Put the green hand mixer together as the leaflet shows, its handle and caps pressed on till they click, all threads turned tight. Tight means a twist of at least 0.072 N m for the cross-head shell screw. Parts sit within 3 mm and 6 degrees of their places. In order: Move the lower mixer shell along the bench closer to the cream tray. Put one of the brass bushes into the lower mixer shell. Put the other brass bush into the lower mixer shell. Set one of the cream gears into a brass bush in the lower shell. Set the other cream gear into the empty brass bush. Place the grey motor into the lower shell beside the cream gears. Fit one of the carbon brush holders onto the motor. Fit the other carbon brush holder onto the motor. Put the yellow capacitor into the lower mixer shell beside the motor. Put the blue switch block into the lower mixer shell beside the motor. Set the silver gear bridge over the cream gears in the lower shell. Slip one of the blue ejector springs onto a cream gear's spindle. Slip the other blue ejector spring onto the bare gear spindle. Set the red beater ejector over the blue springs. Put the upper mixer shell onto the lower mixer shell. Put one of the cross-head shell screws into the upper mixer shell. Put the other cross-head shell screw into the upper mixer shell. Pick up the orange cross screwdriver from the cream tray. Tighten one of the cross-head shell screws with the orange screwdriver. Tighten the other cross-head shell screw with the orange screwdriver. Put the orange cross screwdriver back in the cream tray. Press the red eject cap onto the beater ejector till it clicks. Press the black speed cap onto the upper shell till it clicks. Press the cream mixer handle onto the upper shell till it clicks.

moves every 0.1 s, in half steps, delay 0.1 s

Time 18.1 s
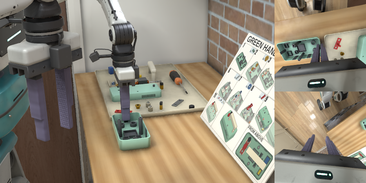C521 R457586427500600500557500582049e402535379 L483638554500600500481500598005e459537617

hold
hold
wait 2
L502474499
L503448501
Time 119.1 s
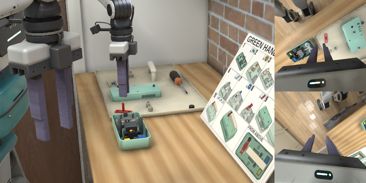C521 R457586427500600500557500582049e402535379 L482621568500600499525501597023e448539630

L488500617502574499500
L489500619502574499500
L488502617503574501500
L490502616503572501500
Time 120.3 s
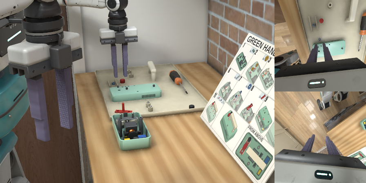C521 R457586427500600500557500582049e402535379 L477625620500600500598500520023e409554650

L500502500500500500500
hold
hold
hold
L497520508
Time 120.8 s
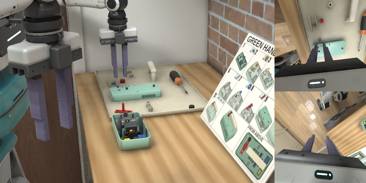C521 R457586427500600500557500582049e402535379 L477625620500600500598500520023e408554650

L497540517
L497550521
L494552521
L495546513
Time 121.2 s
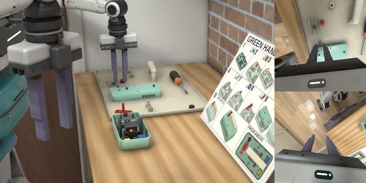C521 R457586427500600500557500582049e402535379 L476632623500600500598500520023e407555651

L498536505
L500520500
hold
hold
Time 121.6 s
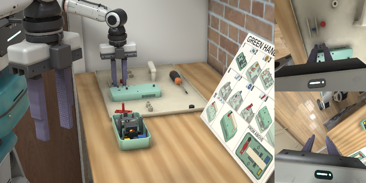C521 R457586427500600500557500582049e402535379 L476640624500600500598500520023e407556651

L500500500500500500477
hold
hold
hold
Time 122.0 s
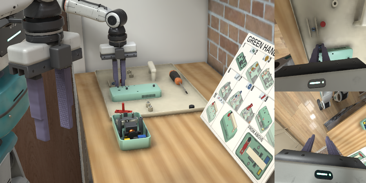C521 R457586427500600500557500582049e402535379 L476640624500600500598500520012e407556651

hold
hold
L500470500
L502440499
L502422495
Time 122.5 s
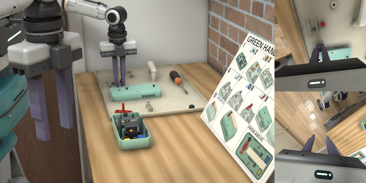C521 R457586427500600500557500582049e402535379 L476636624500600500598500520012e407556651

L503422483
L509442449
Re500502500 L515468413e556474491
L518486391e575462481
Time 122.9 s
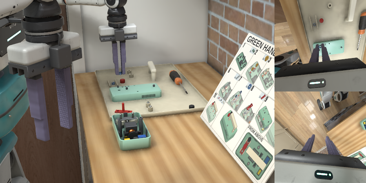C521 R457585427500600500557500582049e402535379 L477621616500600500598500520012e408554650

L522494385
L520502381
L519502379
L521500379
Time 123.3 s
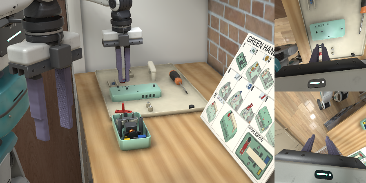C521 R457586427500600500557500582049e402535379 L482620591500600501598500520012e427546645

L522500380e593472435
L522502380e586470430
L521502383
L518504391
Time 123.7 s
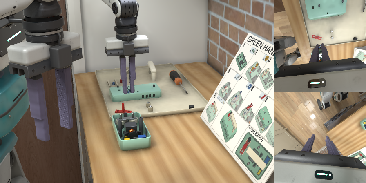C521 R457586427500600500557500582049e402535379 L486620565500600501598500520012e447539631

L516512405
L510528442
L505538478
L501528497
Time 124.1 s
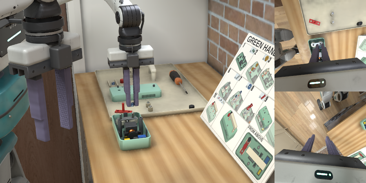C521 R457586427500600500557500582049e402535379 L489625548500600501598500520012e461539615

L501510502
hold
hold
hold
L500500500
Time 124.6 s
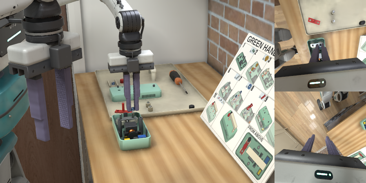C521 R457586427500600500557500582049e402535379 L489627548500600500598500520012e461541615

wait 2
L500502500
L500504500
L500506500
L500508500e501498497
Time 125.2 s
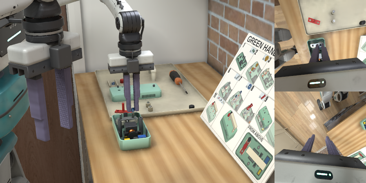C521 R457586427500600500557500582049e402535379 L489628548500600500598500520012e461541615

L500512500e501496497
L500512500e502502499
L500510500
L500512500
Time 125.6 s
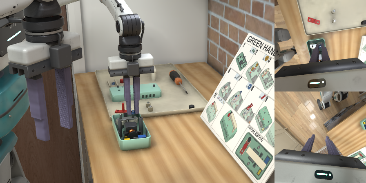C521 R457585427500600500557500582049e402535379 L489630548500600500598500520012e462541615

L500512500
L500512500
L500508500500500500510
L500504500500500500506
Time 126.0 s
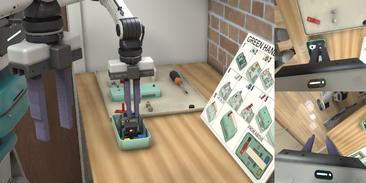C521 R457586427500600500557500582049e402535379 L489633548500600500598500520012e462543614

hold
hold
hold
hold
